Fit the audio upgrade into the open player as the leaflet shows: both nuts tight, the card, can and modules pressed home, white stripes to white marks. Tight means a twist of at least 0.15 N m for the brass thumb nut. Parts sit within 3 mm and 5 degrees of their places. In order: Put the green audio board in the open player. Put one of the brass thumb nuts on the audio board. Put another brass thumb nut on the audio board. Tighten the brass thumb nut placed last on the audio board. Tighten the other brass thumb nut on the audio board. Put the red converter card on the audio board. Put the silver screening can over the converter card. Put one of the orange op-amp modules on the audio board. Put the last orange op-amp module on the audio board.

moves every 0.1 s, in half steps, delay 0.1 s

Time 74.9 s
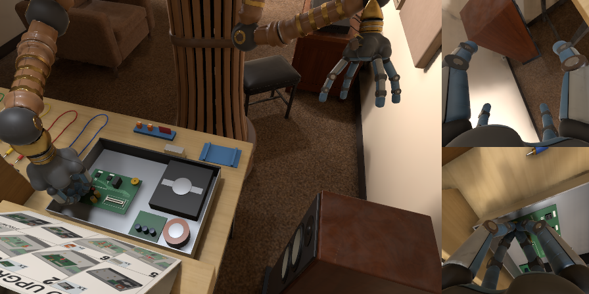C552 R392674340501600500600499493006t500486679i515500679m501511678r486500679e372596443 L603633401499582442400500501195t500610679i610500679m500390679r390500679e521626478

R501512504502604502500m497509505e528518502
R501512504502604500500m497510505e527516499
R499512504502604500500m497511506e529518500
R499512504502604502500m498512506e531518500
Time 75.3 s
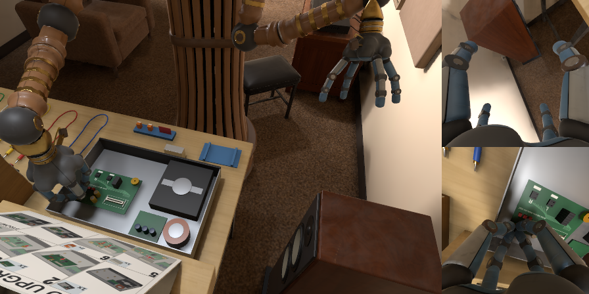C552 R392674340501600500566499425006t500486679i515500679m500511678r486500679e377600444 L603633401499582442400500501195t500610679i610500679m500390679r390500679e521626478

R501512504502604502500m498513506e531516500
R501512506502604500500e531514500
R499512506502604500500m498514506
R499512504502604500500m499514506
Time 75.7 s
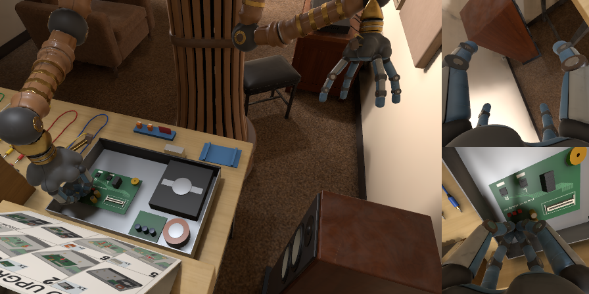C552 R392674340501600500495500400006t500485679i515500679m499511678r485500679e383604445 L603633401499582442400500501195t500610679i610500679m500390679r390500679e521626478

R501510504502604500500m498515507
R501510506502604500500
R501510504502604500500m499516507e525508499
R501512504502604500500e523506499
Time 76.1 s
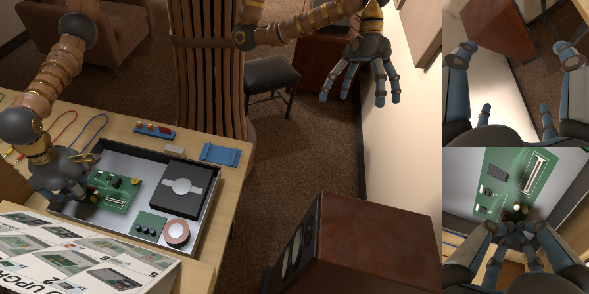C552 R392674340501600500427500432007t500485679i515500679m499512678r485500679e388606445 L603633401499582442400500501195t500610679i610500679m500390679r390500679e521626478

R501512506502604500500m500516507e525508499
R501512506500604500500e527508499
R501512504500604500500m501516507e525506497
R499512504502604500500
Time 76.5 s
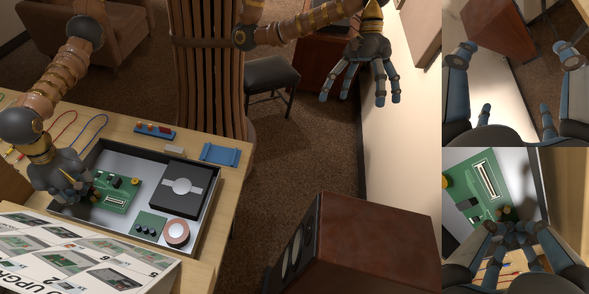C552 R392674340500600499400500503009t500485679i515500679m499514678r485500679e393608445 L603633401499582442400500501195t500610679i610500679m500390679r390500679e521626478

R499512506502604500500r502500499
R499512506500604500500
R501512506500604500500
R501512506500604498500m501514507
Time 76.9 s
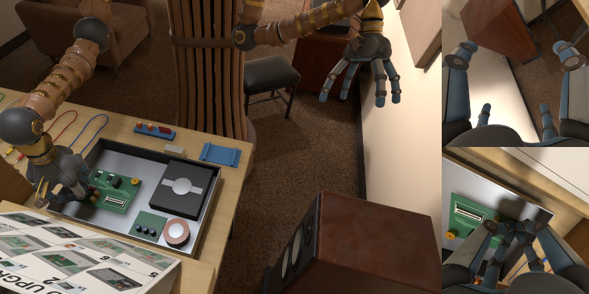C552 R392674340500600500430500572010t500485679i515500679m499515679r485500679e399609444 L603633401499582442400500501195t500610679i610500679m500390679r390500679e521626478

R499514506500590498500e515504499
R498514508500552500500m500513506r499500500e504502501
Re502502502
R501514506500504500500
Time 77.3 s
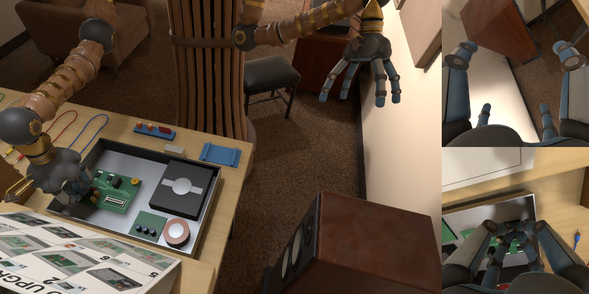C552 R392674340500600500474500597010t500485679i515500679m500515679r486500678e401610444 L603633401499582442400500501195t500610679i610500679m500390679r390500679e521626478

hold
hold
R501500506m499513506
R501490506500494500500
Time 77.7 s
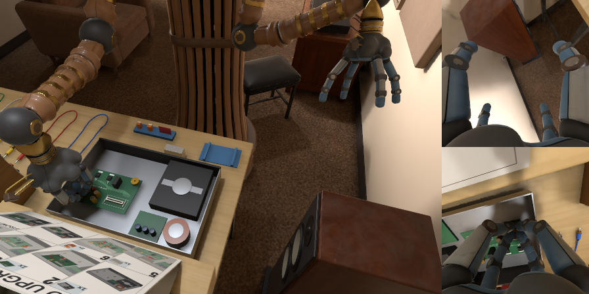C552 R392674340500600500475500597016t500485679i515500679m500521682r485500679e401610444 L603633401499582442400500501195t500610679i610500679m500390679r390500679e521626478

R499488504500458500500m499501500
R500492502500420500500m500490496
R499496504500402500500m500489495
R500498502500400500500e474492499
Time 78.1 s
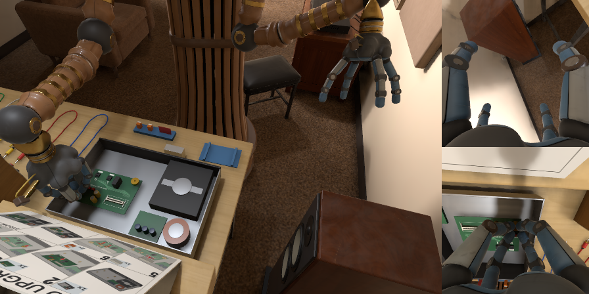C552 R392673341500600500431500572013t500485679i515500679m500518681r485500679e398609445 L603633401499582442400500501195t500610679i610500679m500390679r390500679e521626478

R500498502500400500500
R500498502500400498500
R500498502500398498500
R500498502500398498500e472486496
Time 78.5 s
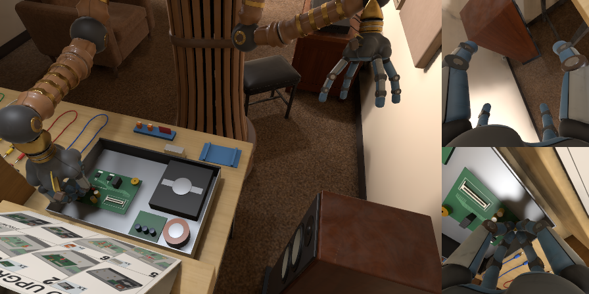C552 R392673341500600500400500504010t500485679i515500679m500515679r485500679e393608445 L603633401499582442400500501195t500610679i610500679m500390679r390500679e521626478

R502498502500400498500
R500498502500400500500
R502500502500400500500
R500498502500400498500e473484494
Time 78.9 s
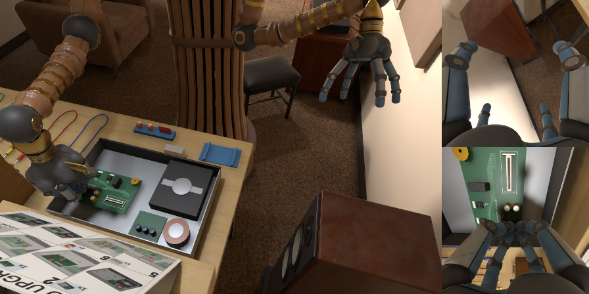C552 R392673341499600500425500433010t500485679i515500679m500515679r485500679e388606445 L603633401499582442400500501195t500610679i610500679m500390679r390500679e521626478

R500498502500400498500
R500498502500400498500
R502498502500398500500
R502496502500398500500e471480492
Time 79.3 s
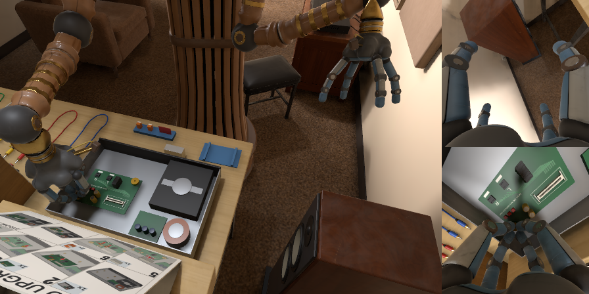C552 R392673341500600500493500400010t500485679i515500679m500515679r485500679e382604445 L603633401499582442400500501195t500610679i610500679m500390679r390500679e521626478

R502498502500400498500
R500498502500400498500
R500498502500400500500
R500496502498400500500e471474490
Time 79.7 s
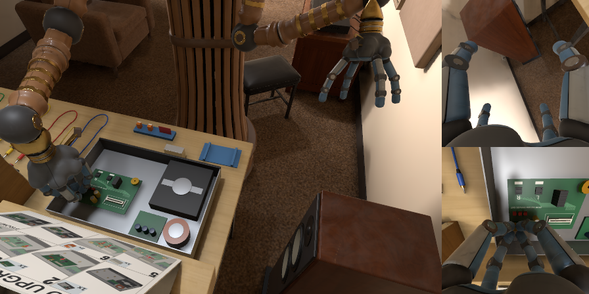C552 R392673341500600500565500424010t500485679i515500679m500515679r485500679e376600444 L603633401499582442400500501195t500610679i610500679m500390679r390500679e521626478

R502498502500400498500
R500498502500398500500
R502498502500398500500
R502496502500400500500
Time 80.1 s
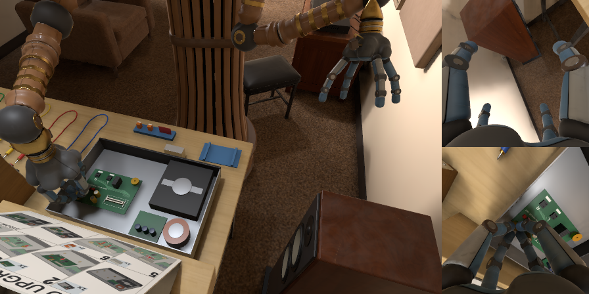C552 R392673341500600500600500491010t500485679i515500679m500515679r485500679e370595443 L603633401499582442400500501195t500610679i610500679m500390679r390500679e521626478

R502498502500400498500
R500496502500400498500e476470487
R502496502500400500500
R500496502498400500500
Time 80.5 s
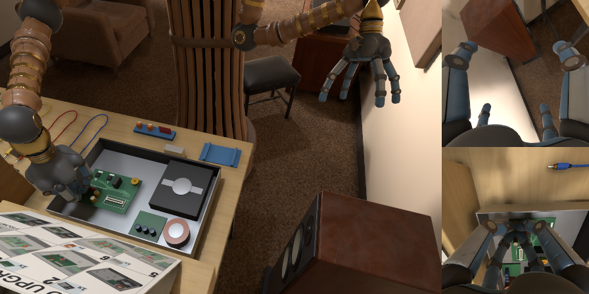C552 R392673341500600500578500562010t500485679i515500679m500515679r485500679e365590441 L603633401499582442400500501195t500610679i610500679m500390679r390500679e521626478

R500498502500400500500
R502504502500426500500
R502510502500466498500
R502514502
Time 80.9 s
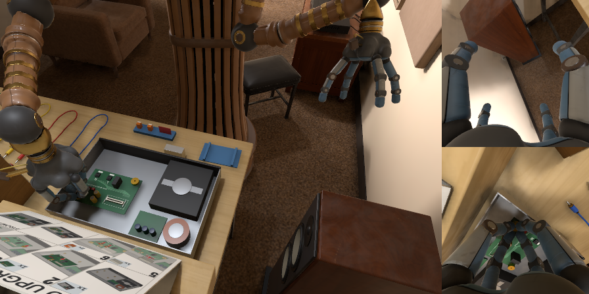C552 R392674341500600500536500593010t500485679i515500679m500515679r485500679e363587440 L603633401499582442400500501195t500610679i610500679m500390679r390500679e521626478

R502510502
R502510502
Rt500501500
Rr501500500
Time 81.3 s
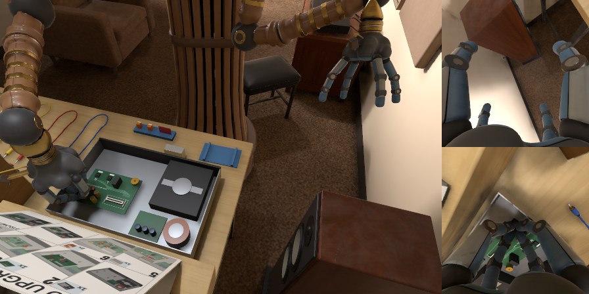C552 R392675341500600500536499593010t500485679i515500679m500515679r485500679e363587439 L603633401499582442400500501195t500610679i610500679m500390679r390500679e521626478

Ri499500500m501499500
hold
R502510502498528500500t500500499i499500500
R502510502500570500500e514516503
R502510502500596500500e520520504
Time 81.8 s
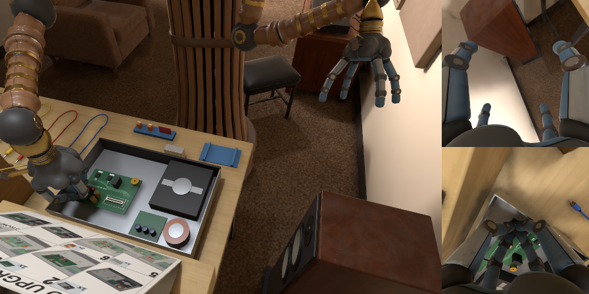C552 R392675341501600500557499582009t500486678i515499679m501514679r486500679e364588440 L603633401499582442400500501195t500610679i610500679m500390679r390500679e521626478

R502510502500602502500e523524505
R502510502500604502500i499502500
R502510502500604500500m499499500r500499501
R502510502500604500500m498499500
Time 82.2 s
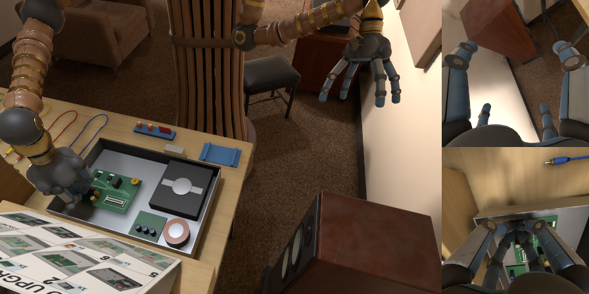C552 R392675341501600500598499520009t500486678i515498679m501514679r486500679e369593442 L603633401499582442400500501195t500610679i610500679m500390679r390500679e521626478

R502510502500604502500i499503501
R502510502500604502500i498503500e528520504
R502510502500604500500i498504500e526518503
R502510502500604500500e528520502
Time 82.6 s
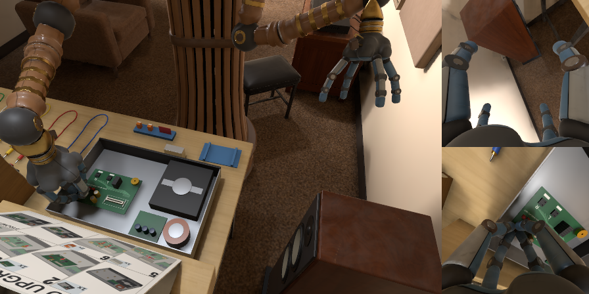C552 R392675341501600500584500445008t500486678i514498679m500513679r486500679e374598443 L603633401499582442400500501195t500610679i610500679m500390679r390500679e521626478

R502510502500602502500e530520502
R502510502500602502500m500501499e530518502
R502510502500604500500i499505499m500501500e531516500
R502510502500604500500e531516500
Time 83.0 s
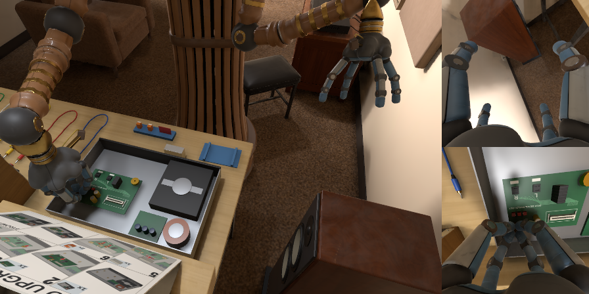C552 R392675341500600500522500402009t500486678i514499679m499514678r486500679e379602444 L603633401499582442400500501195t500610679i610500679m500390679r390500679e521626478

R502510502500604500500r499499500e531516500
R501510504500604500500r499499500e529514500
R503510505500604500500
R503508505500604500500t500500501
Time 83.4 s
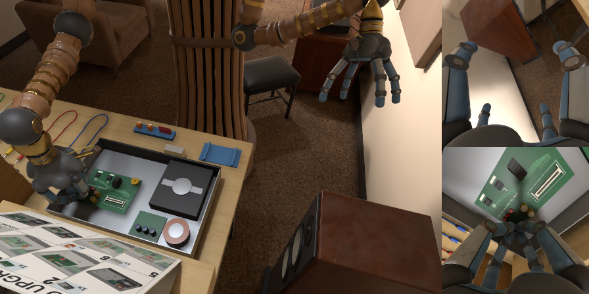C552 R392675340500600500456500410009t500486678i514501679m499515679r486500679e384604445 L603633401499582442400500501195t500610679i610500679m500390679r390500679e521626478

R502508502500604500500i500502500
R502508502500604500500m501499500
R504508503500604500500e523506497
R504508503500602500500i501500500e521506498
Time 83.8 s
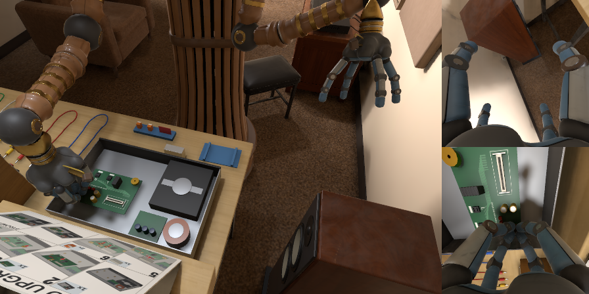C552 R392675341500600500403500476009t500486679i513503678m500515679r485501679e391607445 L603633401499582442400500501195t500610679i610500679m500390679r390500679e521626478

R502508502500602500500i501499500e523508499
R502508502500604502500e525508497
R504508503500604502500i501498501e525506497
R502508502500604500500t500498501m501499499
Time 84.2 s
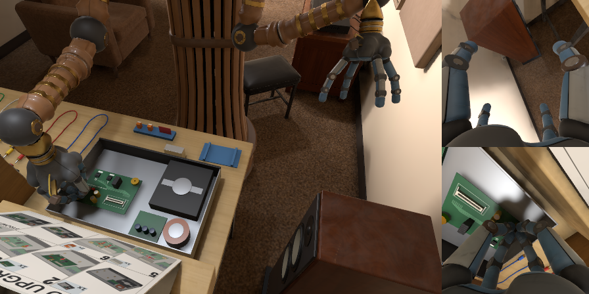C552 R392675341500600500414500551009t500487679i514502678m500515679r486501679e396609445 L603633401499582442400500501195t500610679i610500679m500390679r390500679e521626478

R502508502500604500500
R502508502500604502500i501498501r500497501
R502508502500590502500
R502508502500552500500m500498499
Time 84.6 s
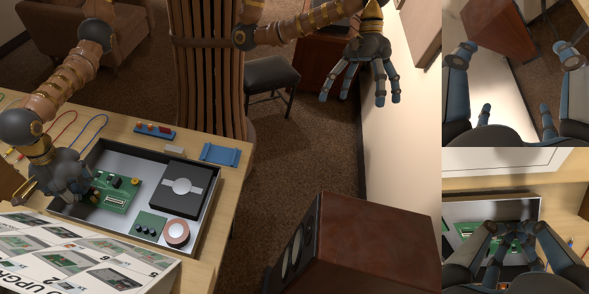C552 R392675341500600500470500595009t500486679i514501679m501515679r486501679e401610444 L603633401499582442400500501195t500610679i610500679m500390679r390500679e521626478

Ri501498500
Rm499499499r499496500
Rt500499500
R502504502m499499500
R502492502i500498501
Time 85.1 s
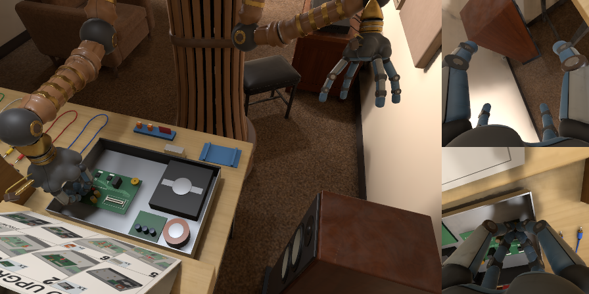C552 R392675341500600501477500597009t500485679i515501679m500514678r486500678e401610444 L603633401499582442400500501195t500610679i610500679m500390679r390500679e521626478

R502484502498490500500m500500501r499497501
R500486502498450500500r499501500e482494498
R499494504500414500500t500501499i499501499m500501500r500502500e474490497
R498496502500402500500t500501500
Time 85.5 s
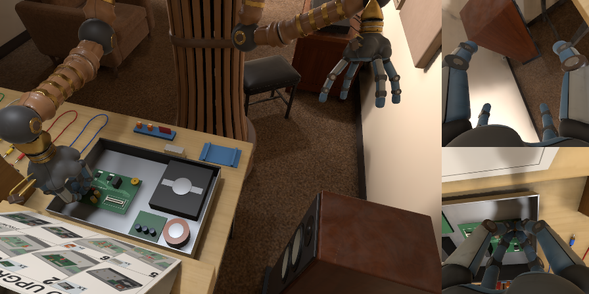C552 R392673341500600500453500588010t500485679i515499679m500514679r485498679e400610445 L603633401499582442400500501195t500610679i610500679m500390679r390500679e521626478

R500498502500400500500r500501500
R502498502500398500500
R500498502500398500500e472490496
R500498502500400500500
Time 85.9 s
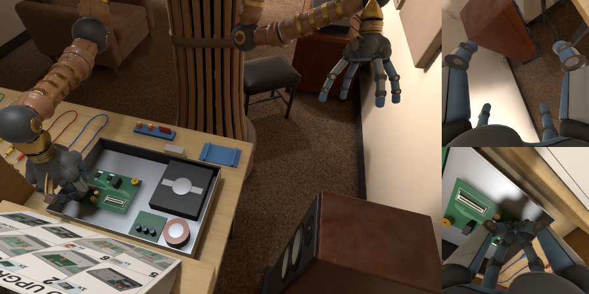C552 R392673341500600500402500521009t500486679i514500678m500514679r485500679e394608445 L603633401499582442400500501195t500610679i610500679m500390679r390500679e521626478

R500498502500400498500
R502498502500400498500
R500498502500400500500e472486496
R502498502500398498500
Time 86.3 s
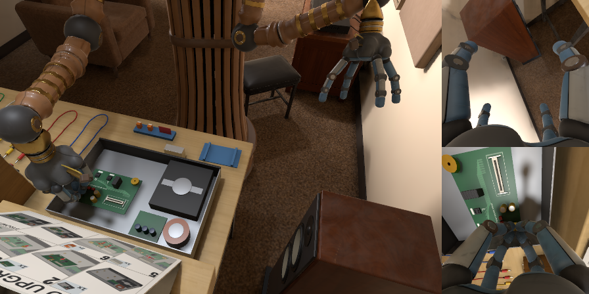C552 R392673341499600500415500447009t500486679i514500678m500514679r485500679e388607445 L603633401499582442400500501195t500610679i610500679m500390679r390500679e521626478

R500498502500398498500
R500498502500400498500
R500498502500400500500e473482494
R500496502500400500500
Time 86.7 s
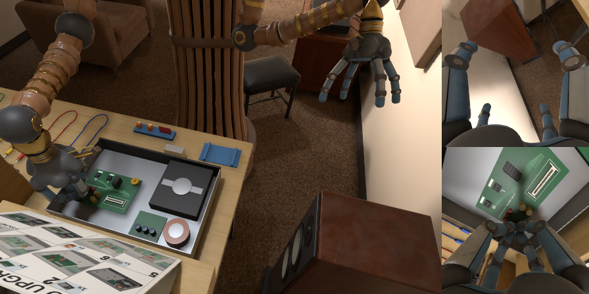C552 R392673341500600500476500403009t500486679i514500678m500514679r485500679e383604445 L603633401499582442400500501195t500610679i610500679m500390679r390500679e521626478

R502498502500400498500
R502498502500398498500
R500498502500398500500e471476492
R502498502500400500500
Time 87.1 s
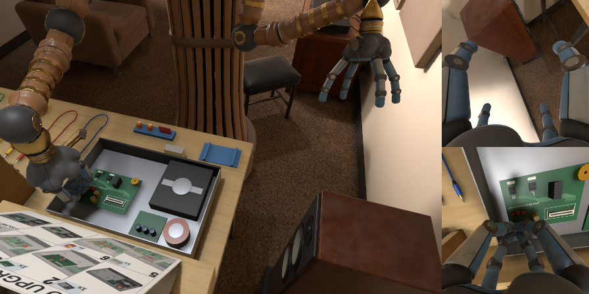C552 R392673341500600500551500414009t500486679i514500678m500514679r485500679e377601444 L603633401499582442400500501195t500610679i610500679m500390679r390500679e521626478

R500496502500400500500
R502498502500400498500
R500496502500400498500
R502498502500398500500e474472488
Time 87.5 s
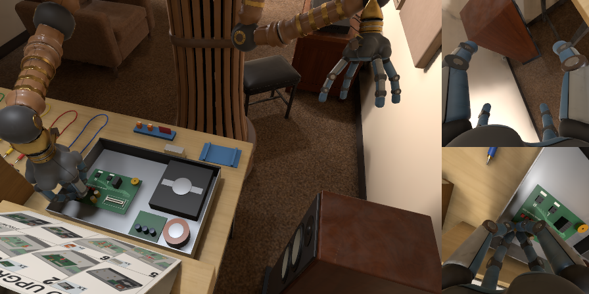C552 R392673341500600500596500473009t500486679i514500678m500514679r485500679e372596443 L603633401499582442400500501195t500610679i610500679m500390679r390500679e521626478

R502498502498398500500
R500498502500400498500
R502496502500400498500
R502496500500400500500
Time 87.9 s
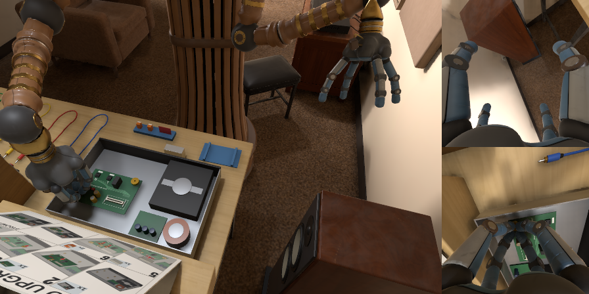C552 R392673341500600500588500548009t500486679i514500678m500514679r485500679e366591441 L603633401499582442400500501195t500610679i610500679m500390679r390500679e521626478

R502498502500400500500e481470486
R500498502500402500500
R499502504500434500500
R502510502498474498500
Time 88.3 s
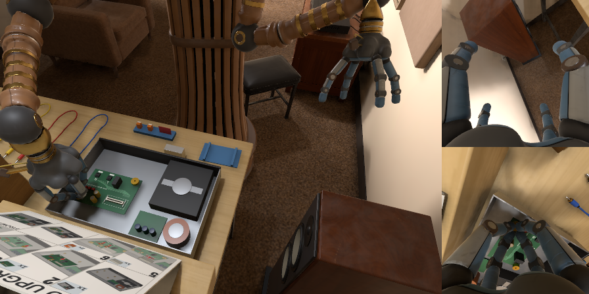C552 R392674341499600500539500592009t500486679i514500678m500514679r485500679e362586439 L603633401499582442400500501195t500610679i610500679m500390679r390500679e521626478

R502512502
R502510502
R504512503i501500501
Ri502500502
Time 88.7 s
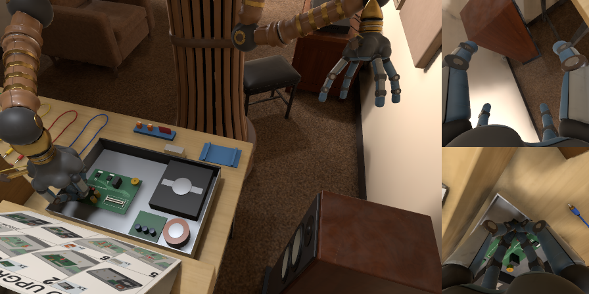C552 R392675341500600500537500593009t500486679i512500677m500514679r485500679e362586440 L603633401499582442400500501195t500610679i610500679m500390679r390500679e521626478

Ri503500503r501501500
hold
R504510503500504500500i504499503
R504512503500534500500r502500499
R504512503500576498500i505499503
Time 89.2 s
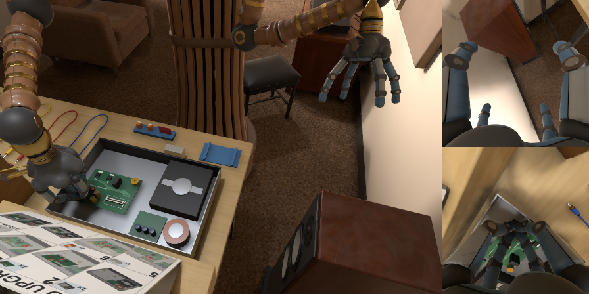C552 R391675341500600500541501591010t500486679i512500677m500515679r485501679e363587440 L603633401499582442400500501195t500610679i610500679m500390679r390500679e521626478

R504512503500598498500i505499504
R504512503500602500500i506500504e526522503
R504512503500604500500e526520503
R504512503500604500500i507501504e527524506
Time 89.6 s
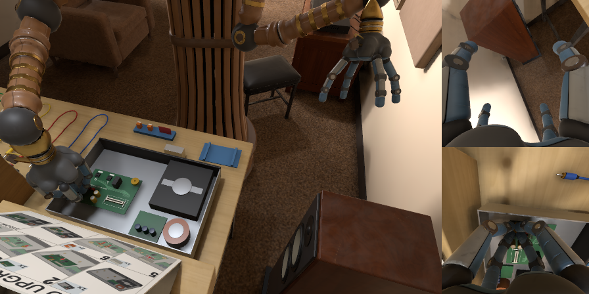C552 R391675341500600500591500542010t500485679i512499678m500515679r486500679e367592441 L603633401499582442400500501195t500610679i610500679m500390679r390500679e521626478

R504512503500604500500e529528506
R504512503498604500500i508501505m500499500e529528506
R504512503498604500500r500500501e529524506
R502512502500604500500r499500500e530522504
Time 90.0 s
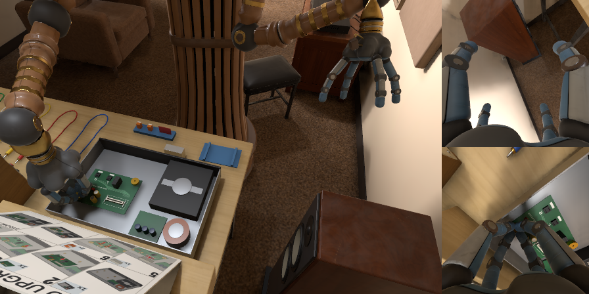C552 R392675341500600500597500476010t500485679i512499678m500515679r486500679e371596443 L603633401499582442400500501195t500610679i610500679m500390679r390500679e521626478

R502512502500604500500i509502504e530522502
R502512502500604502500i509503505e530522504
R502512502500604502500e532520505
R502512502500604502500i510504505e532520503
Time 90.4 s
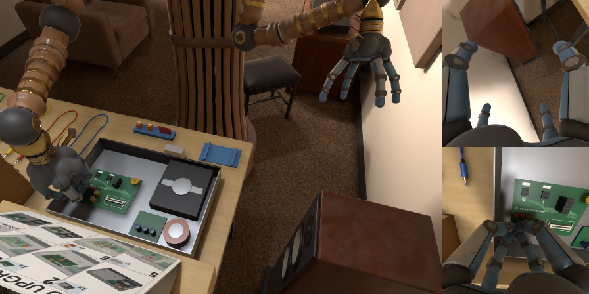C552 R392675341501600500544500410010t500485679i512498678m500514679r485500679e378601444 L603633401499582442400500501195t500610679i610500679m500390679r390500679e521626478

R502512502500604502500e530518502
R502512502500604502500i511505505e530516502
R500512502500604502500e531514500
R502512502500602502500i512506505e529512500
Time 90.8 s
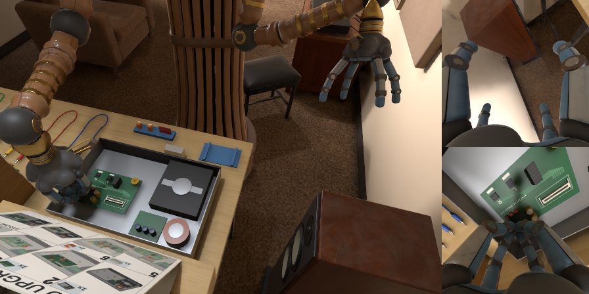C552 R392675341501600500469500405010t500485679i512498678m500514679r485500679e384604445 L603633401499582442400500501195t500610679i610500679m500390679r390500679e521626478

R501512504502602502500i513506506
R500510502502604502500i514506506
R500510502500604502500
R499510504500604502500i515506507
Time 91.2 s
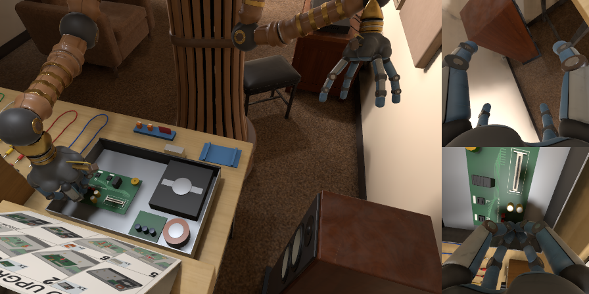C552 R392675341501600500411501454010t500485679i511499677m500514679r485500679e390607445 L603633401499582442400500501195t500610679i610500679m500390679r390500679e521626478

R499510504500604500500e523508499
R499510504500604500500i516506507e519506496
R497510504502604500500
R497510504502604500500i517506507m499499499
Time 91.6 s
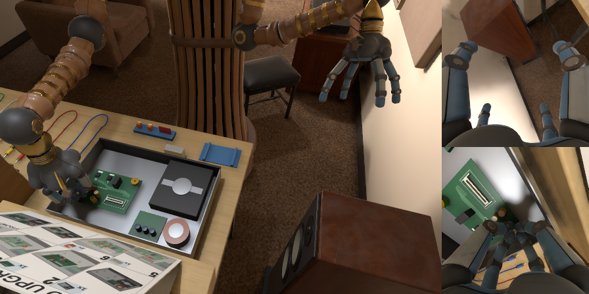C552 R392675341501600500404501529010t500485679i512499678m501515679r485500679e394608445 L603633401499582442400500501195t500610679i610500679m500390679r390500679e521626478

R499510504500604502500i517507507m498498499
R499510506500604502500i517507508r501500500
R499510506502604500500m496496498e519502496
R499508504502586500500i494497497e511498494
